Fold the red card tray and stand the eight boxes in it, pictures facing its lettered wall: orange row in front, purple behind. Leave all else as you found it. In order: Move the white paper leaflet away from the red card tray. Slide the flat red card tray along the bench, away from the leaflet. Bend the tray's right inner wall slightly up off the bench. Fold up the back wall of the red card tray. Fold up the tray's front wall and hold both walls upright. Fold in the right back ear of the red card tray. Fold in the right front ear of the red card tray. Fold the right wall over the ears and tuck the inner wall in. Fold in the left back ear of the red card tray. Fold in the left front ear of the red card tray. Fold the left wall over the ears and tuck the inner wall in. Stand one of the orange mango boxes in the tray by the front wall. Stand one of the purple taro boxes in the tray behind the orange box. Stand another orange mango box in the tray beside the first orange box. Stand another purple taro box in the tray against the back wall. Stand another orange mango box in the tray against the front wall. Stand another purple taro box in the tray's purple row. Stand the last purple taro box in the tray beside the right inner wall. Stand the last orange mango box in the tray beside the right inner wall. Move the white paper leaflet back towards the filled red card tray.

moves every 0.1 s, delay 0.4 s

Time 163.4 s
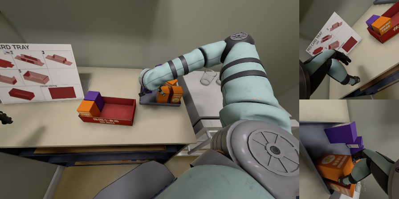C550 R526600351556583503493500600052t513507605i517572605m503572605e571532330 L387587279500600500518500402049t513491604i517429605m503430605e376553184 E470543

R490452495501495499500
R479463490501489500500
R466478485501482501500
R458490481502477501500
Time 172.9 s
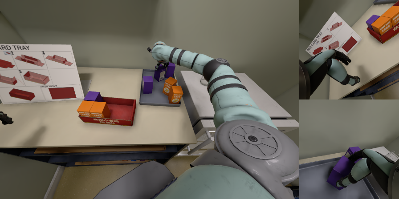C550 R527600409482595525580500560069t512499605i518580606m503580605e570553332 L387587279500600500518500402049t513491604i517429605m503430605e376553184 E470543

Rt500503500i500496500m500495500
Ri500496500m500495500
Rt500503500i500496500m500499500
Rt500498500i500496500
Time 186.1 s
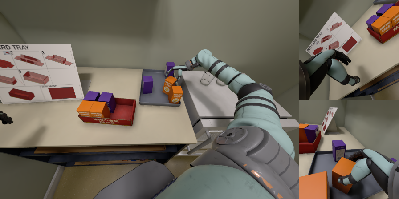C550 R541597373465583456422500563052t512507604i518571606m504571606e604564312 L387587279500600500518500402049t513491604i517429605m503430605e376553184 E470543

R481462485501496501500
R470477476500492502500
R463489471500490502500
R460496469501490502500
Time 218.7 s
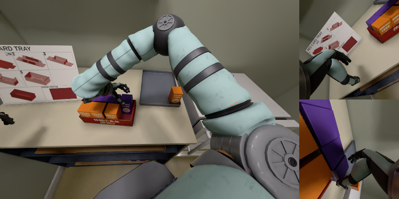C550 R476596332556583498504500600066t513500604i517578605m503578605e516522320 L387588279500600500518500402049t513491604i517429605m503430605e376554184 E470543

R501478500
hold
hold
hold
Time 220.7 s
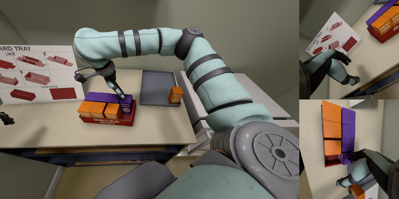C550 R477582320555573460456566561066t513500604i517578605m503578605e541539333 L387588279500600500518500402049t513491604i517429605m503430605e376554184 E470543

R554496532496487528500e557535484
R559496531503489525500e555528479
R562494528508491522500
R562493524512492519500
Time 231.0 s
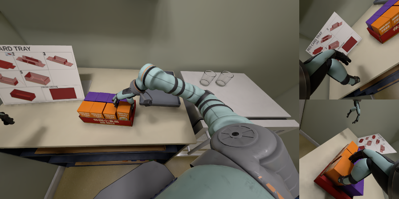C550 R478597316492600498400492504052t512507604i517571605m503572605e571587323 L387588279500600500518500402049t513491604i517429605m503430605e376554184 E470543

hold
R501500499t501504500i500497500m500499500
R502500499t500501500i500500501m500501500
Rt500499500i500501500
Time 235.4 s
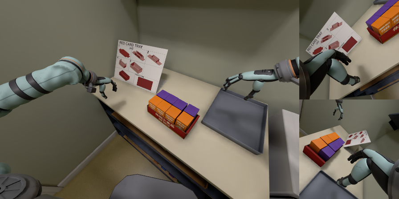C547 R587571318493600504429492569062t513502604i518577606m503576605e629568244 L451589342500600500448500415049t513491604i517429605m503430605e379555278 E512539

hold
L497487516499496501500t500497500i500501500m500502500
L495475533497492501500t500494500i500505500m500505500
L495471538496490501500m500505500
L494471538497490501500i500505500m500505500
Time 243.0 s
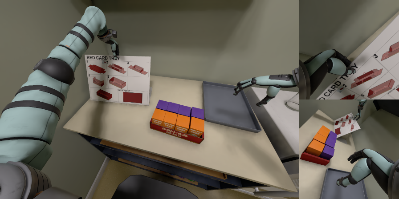C547 R590571314493600505432492572062t513502604i518577606m503576605e630568238 L447566397497598483486483403002t513466605i518453606m503452606e425542314 E514539

hold
hold
hold
hold
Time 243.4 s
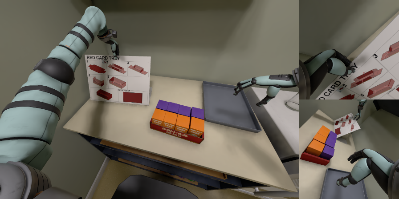C547 R590571314493600505432492572062t513502604i518577606m503576605e630568238 L447566397497598483486482403000t513464604i518454605m503453605e426542314 E514539

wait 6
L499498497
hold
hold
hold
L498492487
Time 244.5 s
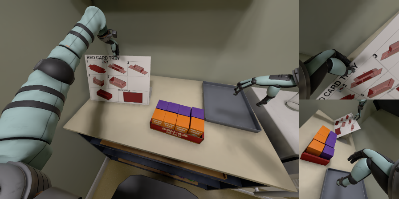C547 R590571314493600505432492572062t513502604i518577606m503576605e630568238 L447566396497598483486483403000t513464604i518454605m504453605e425542314 E514539

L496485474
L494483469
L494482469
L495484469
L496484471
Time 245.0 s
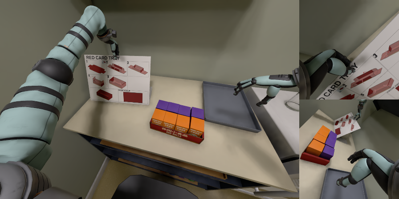C547 R590571314493600504432492572062t513502604i518577606m503576605e630568238 L447564393497598483486483403000t513464604i518454605m504453605e418543312 E514539

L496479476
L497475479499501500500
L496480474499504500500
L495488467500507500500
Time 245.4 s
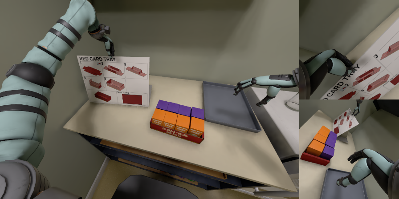C547 R590571314493600505432492572062t513502604i518577606m503576605e630568238 L445558382497599484486483402000t513464604i518453605m504453606e410542308 E514539

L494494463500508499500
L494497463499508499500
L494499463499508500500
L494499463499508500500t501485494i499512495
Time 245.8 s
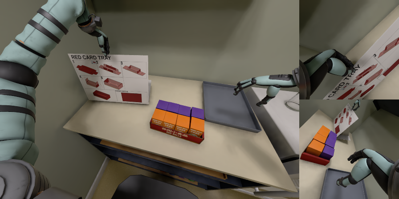C547 R590571314493600505432492572062t513502604i518577606m503576605e630568238 L444550371497599483484483403000t514464604i518454605m504454605e403538303 E514539

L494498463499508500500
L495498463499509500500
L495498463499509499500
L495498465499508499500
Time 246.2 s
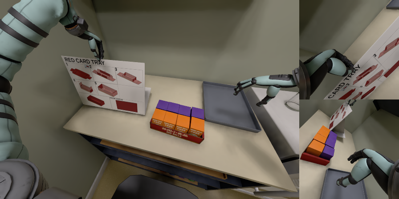C547 R590571315493600505432492572062t513502604i518577606m503576605e630568238 L441550354494599484471483406000t514464604i518454605m504454605e389537290 E514539

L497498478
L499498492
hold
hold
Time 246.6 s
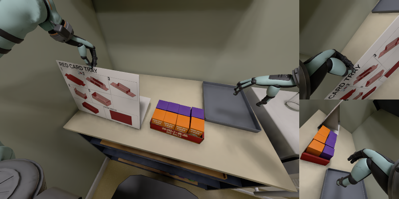C547 R590571315493600505432492572062t513502604i518577606m503576605e630568238 L439550340493599485460483410000t514464604i517454605m504454605e383534281 E514539

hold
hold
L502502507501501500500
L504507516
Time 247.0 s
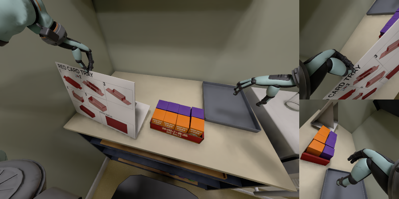C547 R591571315493600505432492572062t513502604i518577606m503576605e630568239 L438550335493598484457483412000t513465604i517454605m504454605e381532276 E514539

L504511515
L503513510
L505510510499500501500
L507509514
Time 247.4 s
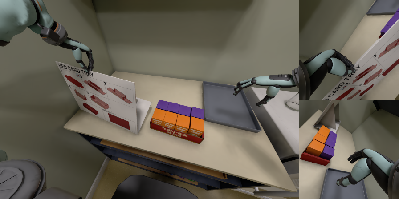C547 R591571315493600505432492572062t513502604i518577606m503576605e630568239 L439552338492599485456483412000t513465604i517454605m504454605e382534280 E514539

L508511517499500501500
L508512518498500501500
L506512516498500501500
L505507513
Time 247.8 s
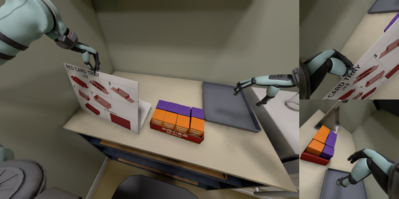C547 R590571315493600505432492572062t513502604i518577606m503576605e630568239 L441556344492598484456482412000t513465604i517454605m504454605e385538286 E514539

L505505510500500501500
L505504507499500501500
L503502504
hold
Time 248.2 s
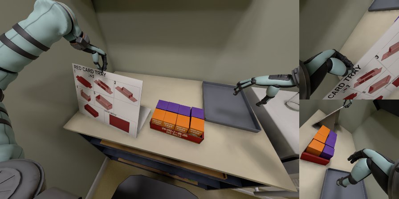C547 R590572315493600504432492572062t513502604i518577606m503576605e630568238 L444560351491598481456479413000t513465604i517454605m504454605e389541291 E514539

hold
hold
hold
hold
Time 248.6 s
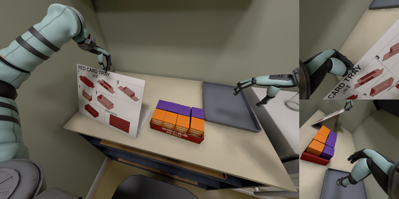C547 R590571315493600505432492572062t513502604i518577606m503576605e630568238 L446563355490597479457477413000t513465604i517454605m504454605e392542295 E514539

L499498499
Lt501486494i500511495m500507496
L500499499
L500499499
hold
Lt500489496i498508497m500505497
Lt500496499i499503499m500502499
Lt500501500i500499500m500499500
Lt500501500i501499500m500499500
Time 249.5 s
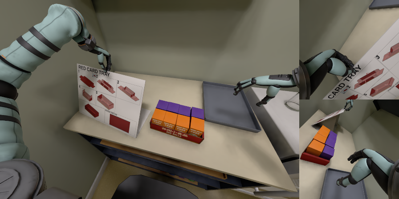C547 R590571315493600505432492572062t513502604i518577606m503576605e630568238 L446563355490597480457477413000t513465605i518453605m504453605e392543295 E514539

Lt500502500i501498500m500498500
Lt500502500i500498500m500498500
Lt500507500i500495500m500495500
Lt500512500i499490500m500490500
Lt500516500i499485500m500487500
Lt499518500i499483500m500486500
Lt499519500i499482500m500484500
Lt500519500i500482500m500482500
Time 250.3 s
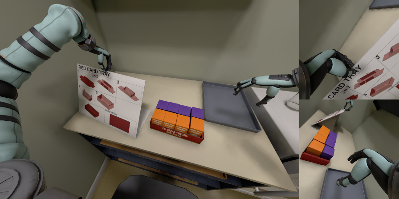C547 R590571315493600505432492572062t513502604i518577606m503576605e630568238 L446563355490597480457477413009t513471605i519449605m504449606e392543295 E514539

Li500489500m500486500
hold
hold
hold
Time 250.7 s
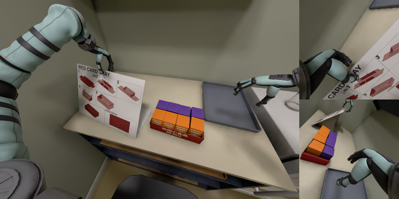C547 R590571315493600505432492572062t513502604i518577606m503576605e630568238 L446563355490597480457477413050t512492605i518428606m504431606e392543295 E514539

hold
hold
L500496499
L500487500
L501476500
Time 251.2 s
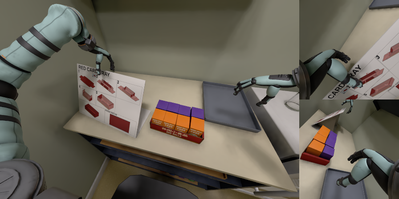C547 R590571315493600505432492572062t513502604i518577606m503576605e630568238 L446563355490597480457477413070t513502605i518420606m504420606e392543295 E514539

L505471497
L510470492
L516473485
L523477478
L526479475
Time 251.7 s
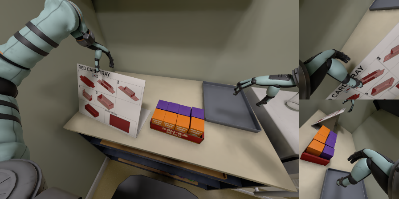C547 R590571315493600505432492572062t513502604i518577606m503576605e630568238 L446558356490597479457477413070t513502605i518420606m504420606e394540296 E514539

L524480476
L514487485
L504495494
hold
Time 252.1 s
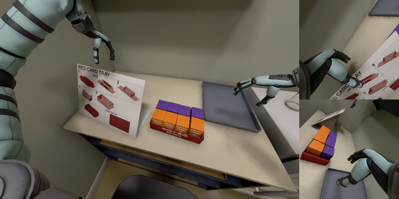C547 R590571315493600505432492572062t513502604i518577606m503576605e630568238 L455546349490597480457477413070t513502605i518420606m504420606e398532298 E514539

hold
hold
hold
hold
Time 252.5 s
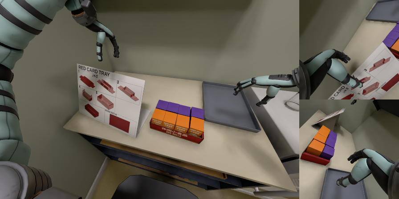C547 R590571315493600505432492572062t513502604i518577606m503576605e630568239 L460542344490597480457477413070t513502605i518420606m504420606e399529298 E514539

hold
hold
hold
hold
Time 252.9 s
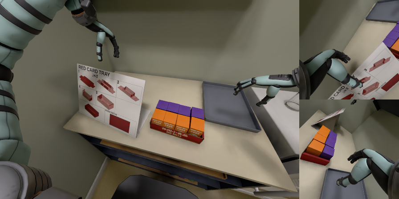C547 R590571315493600505432492572062t513502604i518577606m503576605e630568238 L460542344490597480457477413070t513502605i518420606m504420606e399530298 E514539

hold
hold
hold
hold
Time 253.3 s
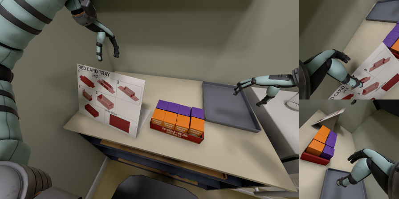C547 R590571315493600505432492572062t513502604i518577606m503576605e630568238 L460542344490597480457477413070t513502605i518420606m504420606e399530298 E514539

hold
hold
hold
hold
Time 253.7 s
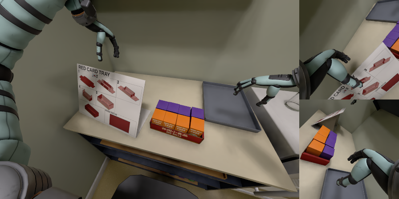C547 R590571315493600505432492572062t513502604i518577606m503576605e630568238 L460542344490597480457477413070t513502605i518420606m504420606e399530298 E514539

done
